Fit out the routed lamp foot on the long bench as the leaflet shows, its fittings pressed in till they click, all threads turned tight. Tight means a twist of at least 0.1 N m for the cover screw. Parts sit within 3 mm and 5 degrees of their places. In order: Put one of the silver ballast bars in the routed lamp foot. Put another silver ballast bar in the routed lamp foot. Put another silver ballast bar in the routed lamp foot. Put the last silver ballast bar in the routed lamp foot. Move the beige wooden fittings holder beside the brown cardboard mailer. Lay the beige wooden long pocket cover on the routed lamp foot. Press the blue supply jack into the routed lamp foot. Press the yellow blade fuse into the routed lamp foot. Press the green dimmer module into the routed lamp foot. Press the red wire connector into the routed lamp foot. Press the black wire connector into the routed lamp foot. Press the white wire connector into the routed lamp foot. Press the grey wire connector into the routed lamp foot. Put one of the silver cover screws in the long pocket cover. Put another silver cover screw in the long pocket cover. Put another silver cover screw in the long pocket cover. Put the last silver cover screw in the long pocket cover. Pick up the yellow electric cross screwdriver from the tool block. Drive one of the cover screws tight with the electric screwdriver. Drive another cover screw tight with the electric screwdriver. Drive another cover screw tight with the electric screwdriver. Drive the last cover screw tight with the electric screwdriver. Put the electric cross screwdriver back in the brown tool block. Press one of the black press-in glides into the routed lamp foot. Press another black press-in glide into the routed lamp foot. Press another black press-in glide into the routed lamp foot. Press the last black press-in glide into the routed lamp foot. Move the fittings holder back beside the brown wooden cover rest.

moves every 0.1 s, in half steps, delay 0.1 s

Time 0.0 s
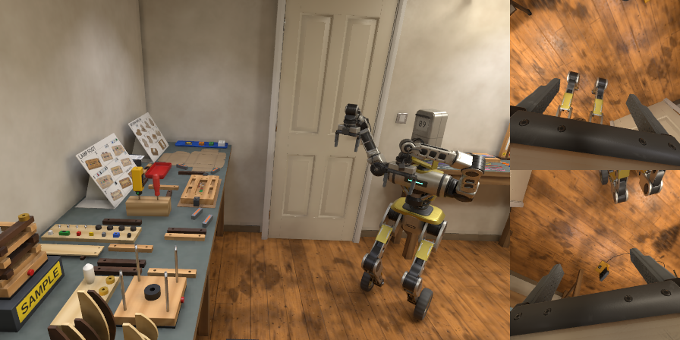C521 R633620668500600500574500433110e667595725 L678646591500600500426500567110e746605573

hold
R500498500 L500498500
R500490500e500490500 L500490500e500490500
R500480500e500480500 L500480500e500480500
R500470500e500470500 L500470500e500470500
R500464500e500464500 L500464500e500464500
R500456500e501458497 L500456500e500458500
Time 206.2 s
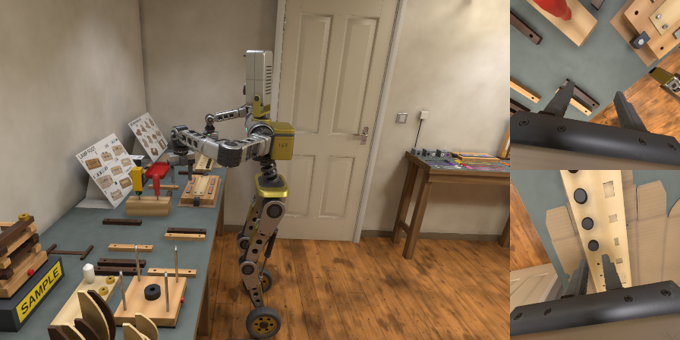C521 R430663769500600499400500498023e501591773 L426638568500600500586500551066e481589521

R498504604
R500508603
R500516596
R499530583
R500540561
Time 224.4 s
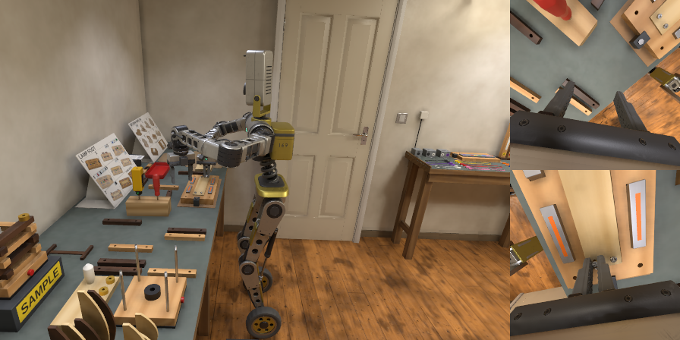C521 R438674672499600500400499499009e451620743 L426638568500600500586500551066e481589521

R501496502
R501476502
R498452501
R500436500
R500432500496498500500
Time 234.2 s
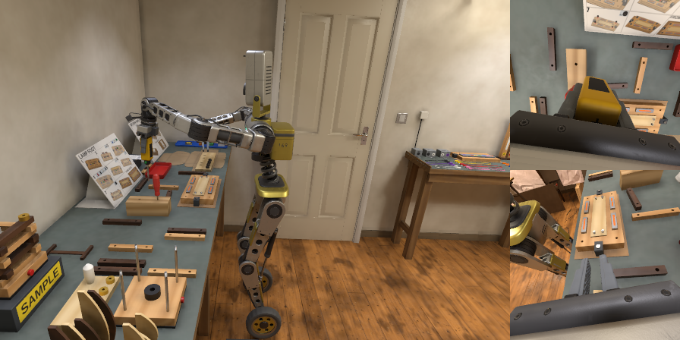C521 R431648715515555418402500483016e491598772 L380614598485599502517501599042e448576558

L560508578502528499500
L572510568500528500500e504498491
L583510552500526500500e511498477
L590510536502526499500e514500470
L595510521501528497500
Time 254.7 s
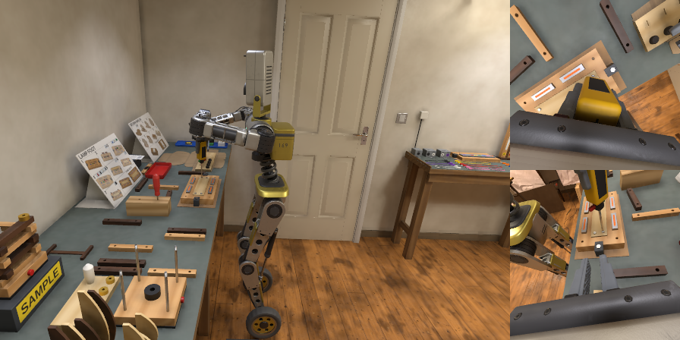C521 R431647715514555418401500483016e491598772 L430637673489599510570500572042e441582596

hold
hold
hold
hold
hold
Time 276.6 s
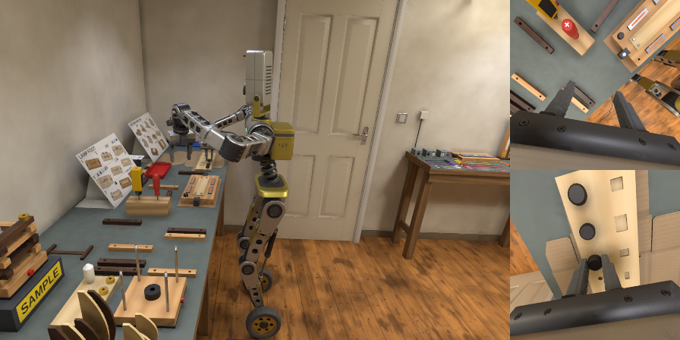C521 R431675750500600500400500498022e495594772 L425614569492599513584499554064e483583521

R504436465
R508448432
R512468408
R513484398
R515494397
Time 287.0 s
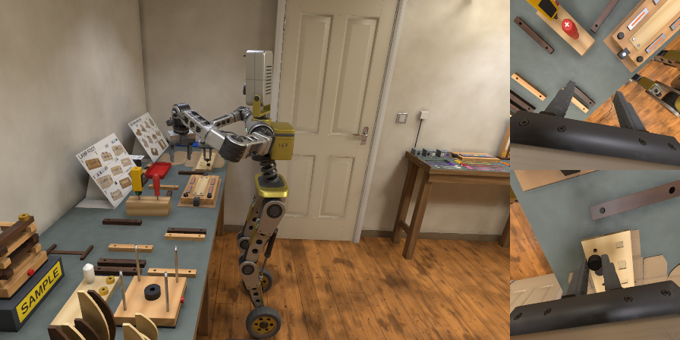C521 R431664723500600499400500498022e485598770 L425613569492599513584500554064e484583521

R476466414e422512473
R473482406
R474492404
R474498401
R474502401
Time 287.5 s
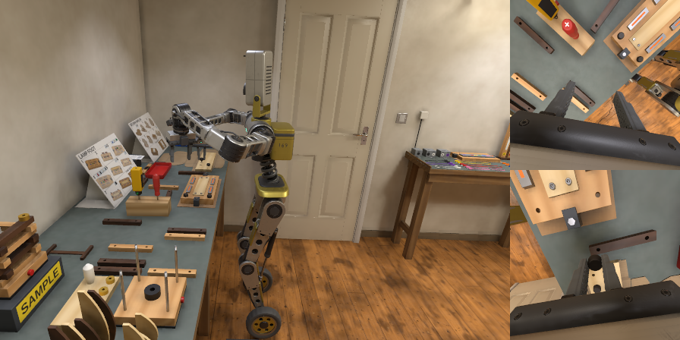C521 R425658701500600500400500498022e468601763 L425614569492599513584500554064e483583521

R474508404500502500500
R476524419
R483536438
R491536466
R497530488
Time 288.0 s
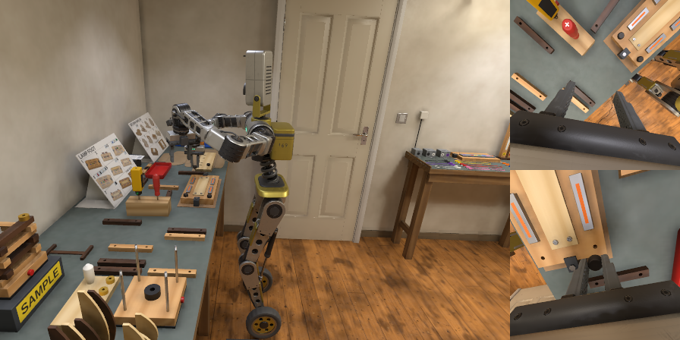C521 R419665679500600500400500499022e448608745 L425614569492599513584500554064e483583521

R500530500
R501528502
R500518500
R500506500
hold
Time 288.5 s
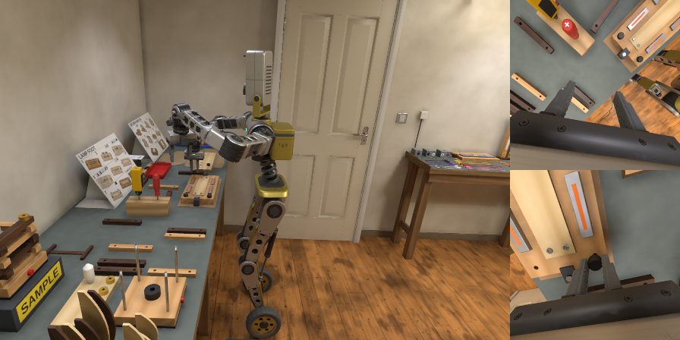C521 R420670679500600500400500499022e449610745 L425614569492599513584499554064e483583521

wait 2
R500508500
R500516500
R500520500
R500520500
R500520500e499500498
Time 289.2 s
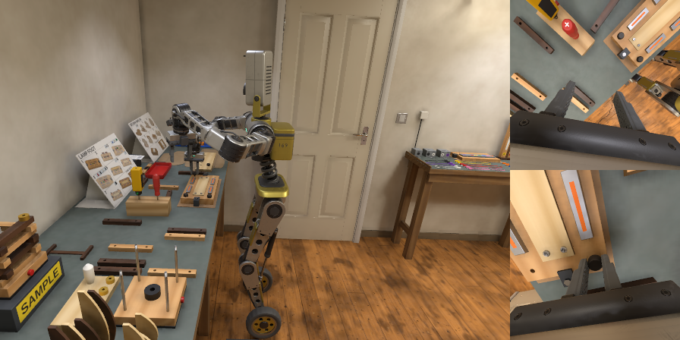C521 R419674679500600500400500499022e449612745 L425614569492599513584499554064e483583521

R500520500
R500520500
R500526500
R500528500
hold
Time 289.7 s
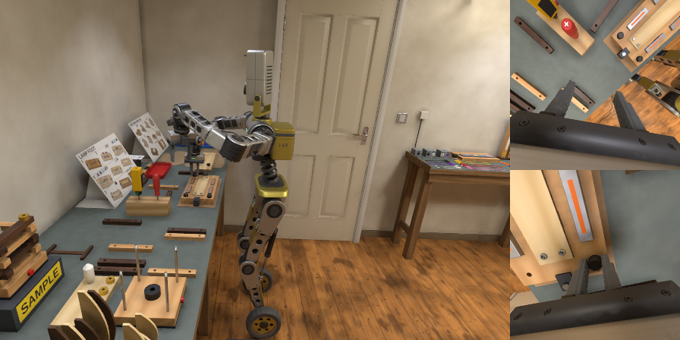C521 R420675679500600500400500499022e449612744 L425613569492599513584500554064e484583521

hold
R500514500
R500502500500500500510
R500500500
hold
hold
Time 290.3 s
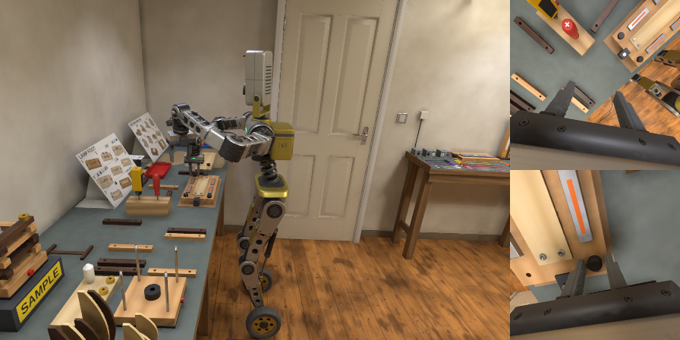C521 R419676679500600500400500499032e449612744 L425614569492599513584499554064e484583521

R500496500
R500476500
R500458500
R500460500
R501472506500500500503
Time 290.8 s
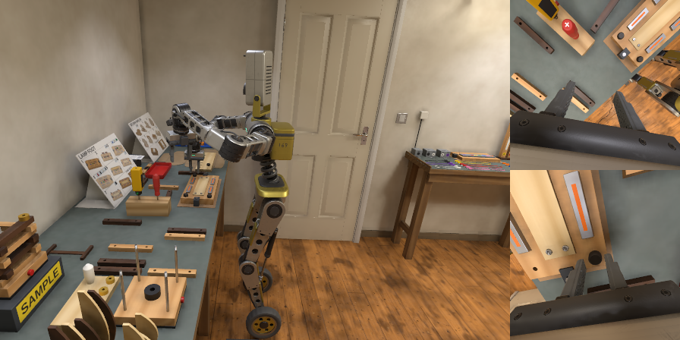C521 R420669679500600500400500499032e448609745 L425613569492599513584500554064e484583521

R505472532
R510466559500500500504
R518474578
R520488586500498500503
R519500589
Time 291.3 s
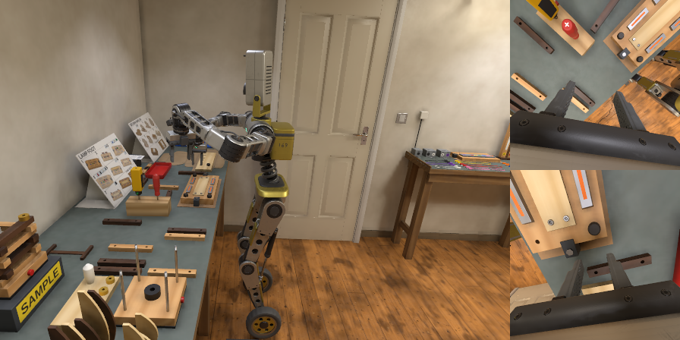C521 R423662695499600500400499498042e460604757 L425614569492599513584499554064e484583521

R518504590
R518504590
R519506589
R519508589
R519510589
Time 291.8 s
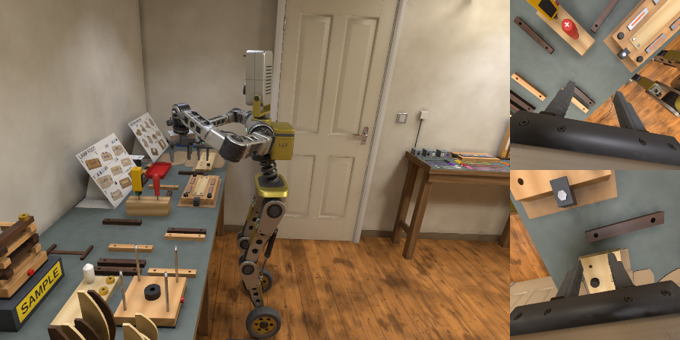C521 R428664719500600500400500498042e480599769 L425614569492599513584499554064e484583521

R518516587
R518524583
R513530563
R507530538
R502520515
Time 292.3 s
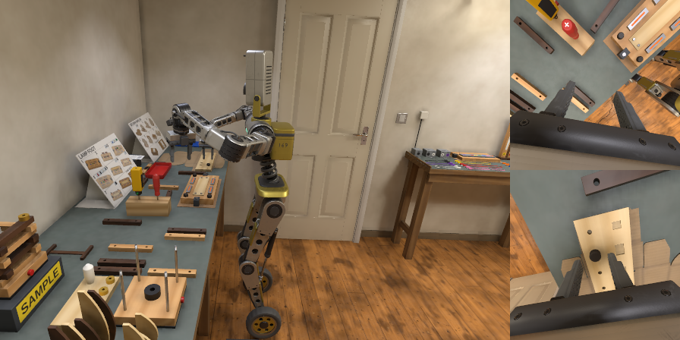C521 R431669737500600500400500498042e492596772 L425613569492599513584499554064e484583521

R500506504
R500500500
hold
R500502500
R500516500
R500530500
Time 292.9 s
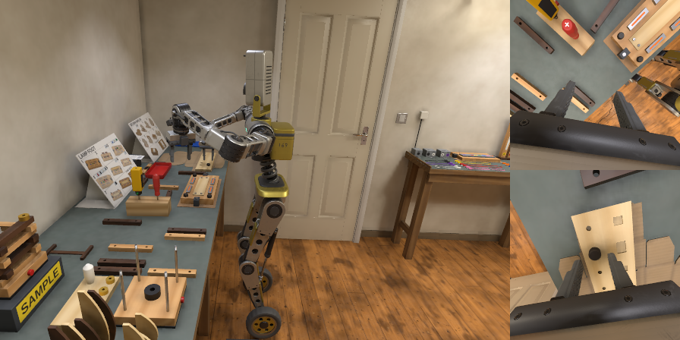C521 R432672738500600500400500498042e492596772 L425614569492599513584499554064e484583521

R500536500
R500534500
R502524499
R500512500
hold
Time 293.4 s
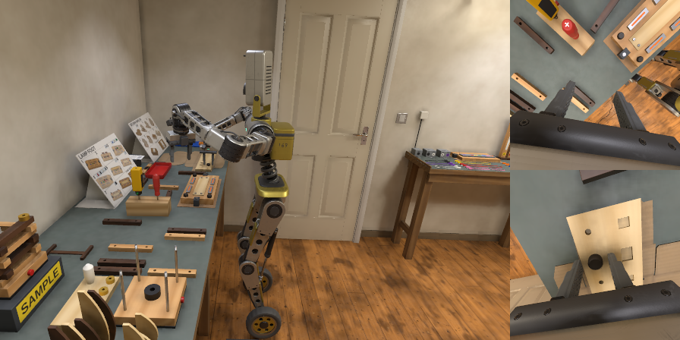C521 R432679738500600500400500498042e490597771 L425614569492599513584499554064e484583521

hold
R500500500500500500471
hold
hold
hold
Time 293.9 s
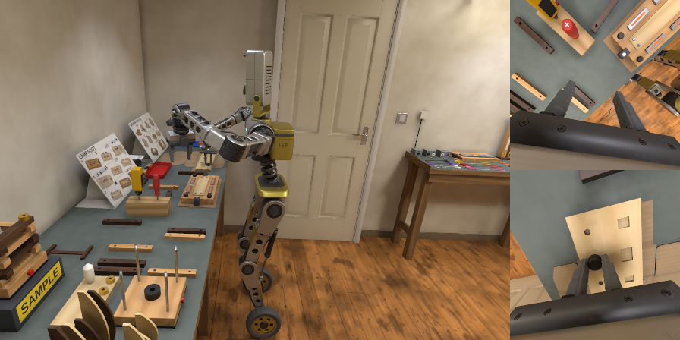C521 R432680738500600500400500498022e490598771 L425614569492599513584499554064e484583521

R500496500
R500476500
R500454500
R500436500
R503430493
R511436465
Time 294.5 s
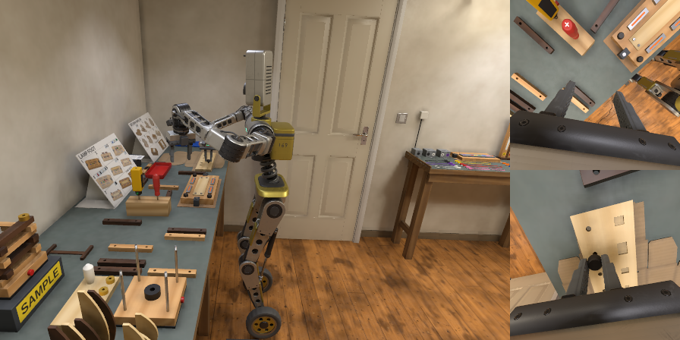C521 R432669738499600500400499498022e493595772 L425614569492599513584499554064e484583521

R519448435
R525466414
R529482405
R530492400
R530496400e435518481
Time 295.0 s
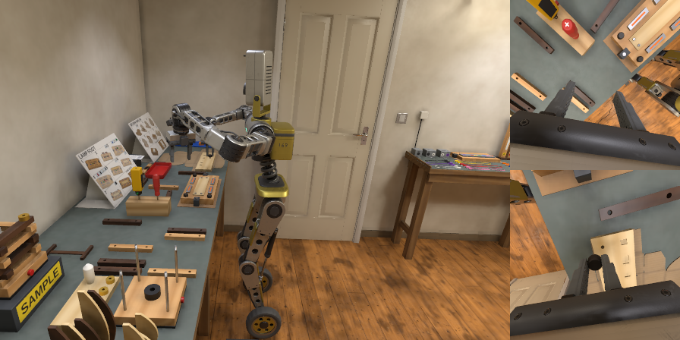C521 R438659718499600500400499498022e485598770 L425614569492599513584499554064e484583521

R530500400e425518473
R528500401e416522462
R530504400e410526452
R529510402e410532440
R526522416e424536441
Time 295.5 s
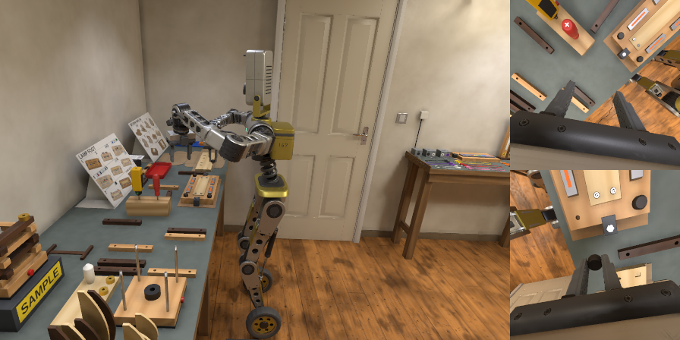C521 R446659691500600500400500498022e462604759 L425614569492599513584500554064e484583521

R520536434e443532448
R511536465e472524470
R503530489
R500528500
R500528500
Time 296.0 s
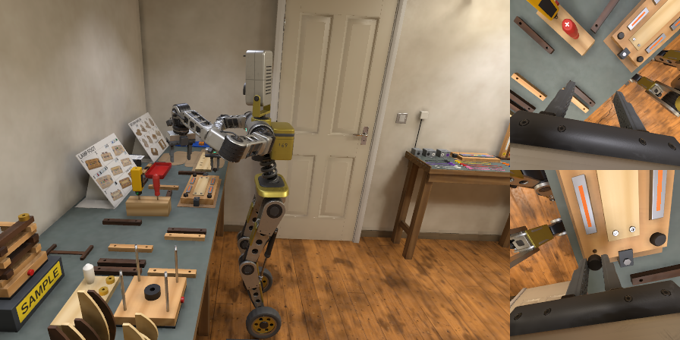C521 R449666680500600500400500498022e455610751 L425614569492599513584499554064e483583521

R500518500500502500500
hold
R500500500500500500500
hold
R500500500
R500508500
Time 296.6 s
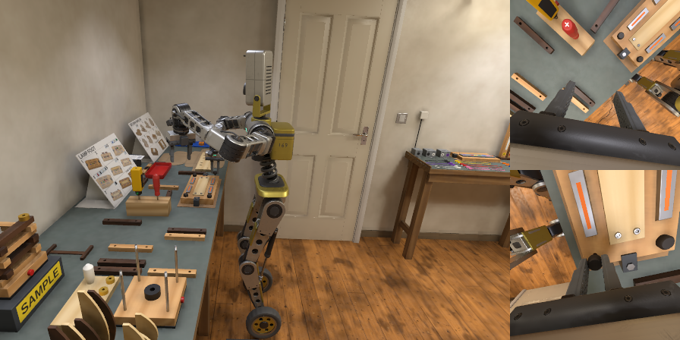C521 R450670680500600500400500499022e455612751 L425614569492599513584499554064e484583521

R500516500
R500520500
R500520500
R500520500
R500520500
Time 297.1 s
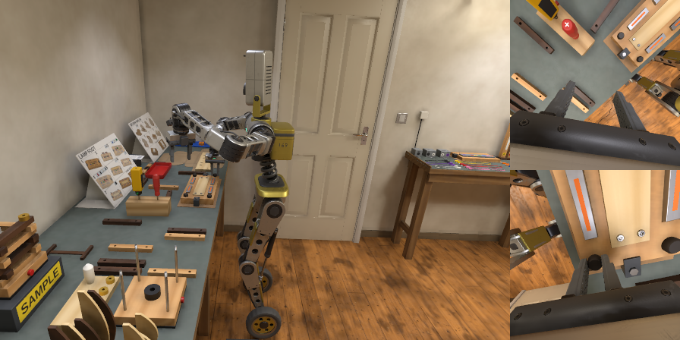C521 R450675680500600500400500498022e456613751 L425614569492599513584499554064e484583521

R500520500
R500524500
R500526500
hold
hold
hold
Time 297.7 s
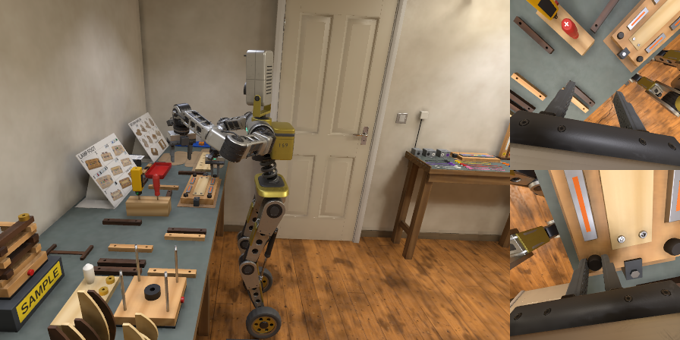C521 R450676680500600500400500498022e456614751 L425614569492599513584500554064e484583521

R500512500
R500502500500500500510
R500500500
R502494499
R500474500
R498454501
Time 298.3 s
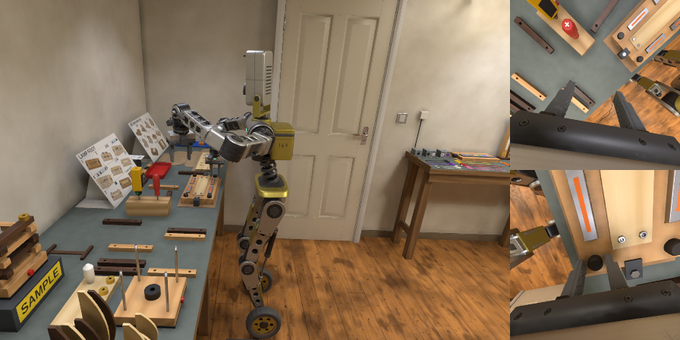C521 R450675679500600500400500498032e456614751 L425613569492599513584499554064e483583521

R498448501
R499452503499506498526
R495456519497528499500
R488462538494552501531
R483474553494564501500
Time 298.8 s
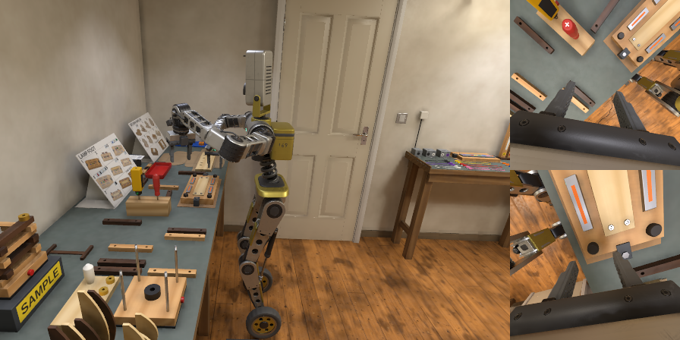C521 R448661684499600498402500518084e459607756 L425614569492599513584499554064e483583521

R483488560494568501526
R480496564495568503500
R479498562495566503500
R478502563496566505500
R479504565496566505500
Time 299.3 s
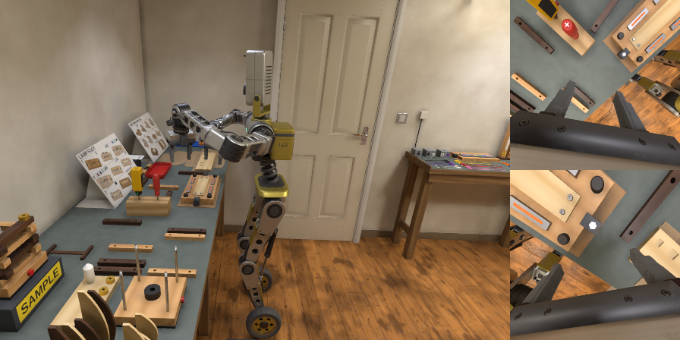C521 R443659700494600495432500573110e478601768 L425614569492599513584499554064e484583521

R479504565496566505500
R479502565497566507500
R480502566499566506500
R480504566499566506500
R480504566500566507500
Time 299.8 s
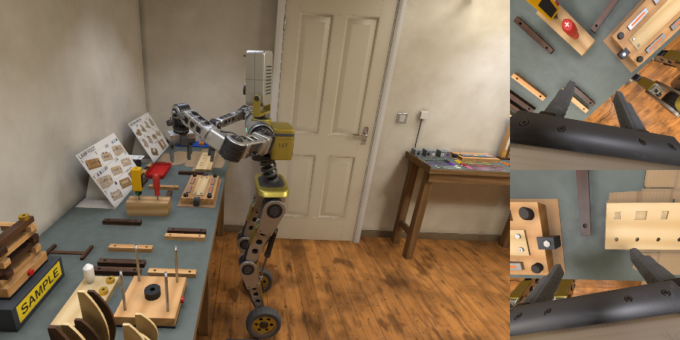C521 R438660716487599497481500598110e490596772 L425614569492599513584499554064e484583521

R480504566501566506500
R480504566501566506500
R480504566501566506500
R481504568503566505500
R481504568506566506500
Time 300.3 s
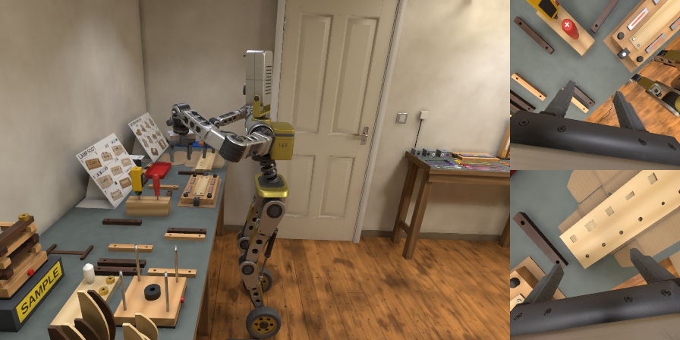C521 R431661736483598509548500588110e498592773 L425614569492599513584499554064e484583521

R482504570506566506500
R483506569505566504500
R485508568505566504500
R483510564505566504500
R485516563507566503500
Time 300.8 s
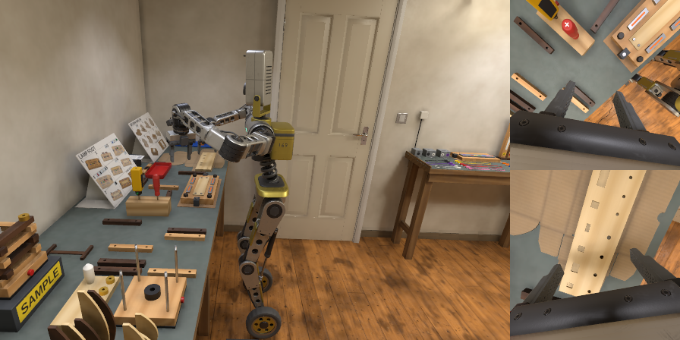C521 R427663755489597523590500543110e496593773 L425614569492599513584499554064e484583521

R487522559508564502500
R491524543506552501500
R496524524503538501500
R499516510503520501500
hold
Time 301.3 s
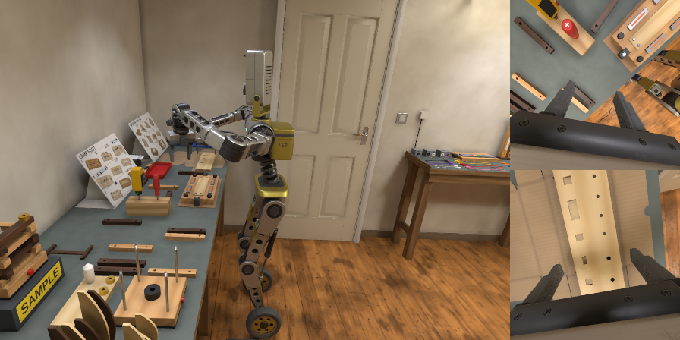C521 R425669764499596529600500503110e491596772 L425614569492599513584499554064e484583521

hold
R500500500500500500500
R500502500
R500514500
R500528500
R498540501
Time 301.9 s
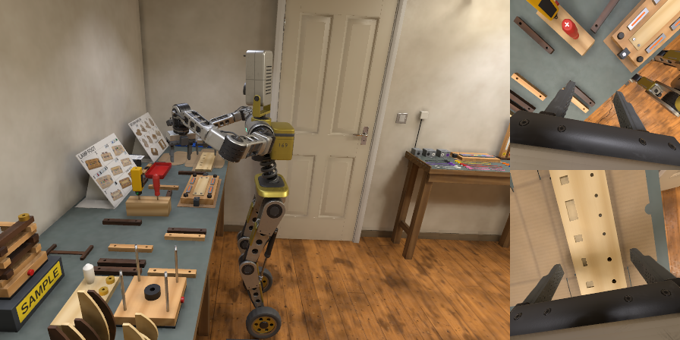C521 R425672765499596530600500502110e490597771 L425614569492599513584499554064e484583521

R498542501
R500532500
R500520500
R499520498
R499526498
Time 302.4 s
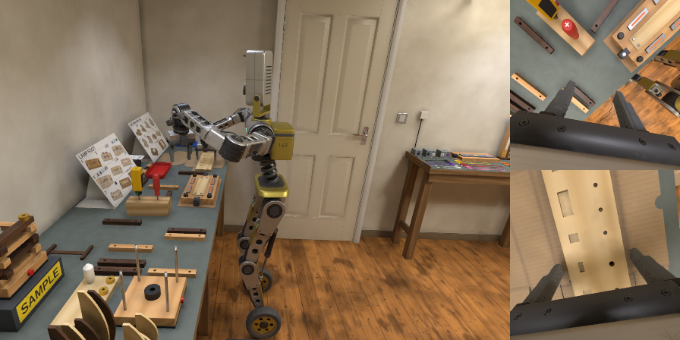C521 R424680765499595530600500502110e488600771 L425614569492599513584499554064e484583521

R500522500
R501512502
R500504500
hold
hold
R500500500500500500479
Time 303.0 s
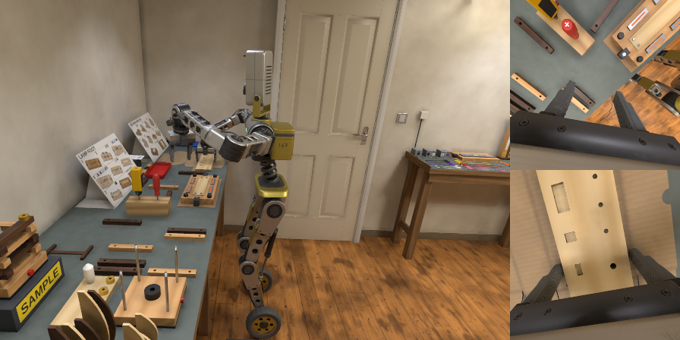C521 R424683765499596530600500502110e487601770 L425614569492599513584499554064e484583521

hold
hold
hold
R500496500
R500476500
R500450500
